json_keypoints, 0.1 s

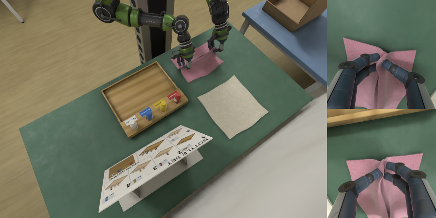R 306 -56 49, -2 0 -100, -100 3 2, 4, tips 0 -8 142, 12 16 147, -12 10 145. L 304 165 47, -2 -1 -100, 100 4 -2, 4, tips 0 9 142, 12 -12 145, -12 -12 145. Base. Camera 751 -477 844, -32 21 -92, 53 85 1
{"right": {"points": [308.1, -56.5, 168.9, 318.0, -56.8, 48.7, 294.3, -56.1, 49.1], "thumb": [0.0, -7.9, 141.7], "index": [11.5, 15.8, 146.5], "middle": [-11.5, 10.2, 145.3]}, "left": {"points": [305.7, 165.6, 167.2, 315.3, 165.5, 47.0, 291.8, 164.5, 47.5], "thumb": [0.0, 8.9, 142.4], "index": [11.5, -11.7, 145.3], "middle": [-11.5, -11.8, 145.5]}, "base": [0.0, 0.0, 0.000]}

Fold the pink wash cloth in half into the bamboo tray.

{"right": {"points": [307.6, -56.9, 191.6, 315.7, -57.1, 71.5, 295.7, -56.6, 71.8], "thumb": [0.0, 4.9, 135.7], "index": [11.5, -0.2, 140.2], "middle": [-11.5, -1.6, 140.2]}, "left": {"points": [305.2, 165.2, 190.9, 313.1, 165.0, 70.8, 293.1, 164.2, 71.1], "thumb": [0.0, -4.8, 136.0], "index": [11.5, 2.2, 139.3], "middle": [-11.5, 1.1, 140.1]}, "base": [0.0, -0.1, 0.000]}
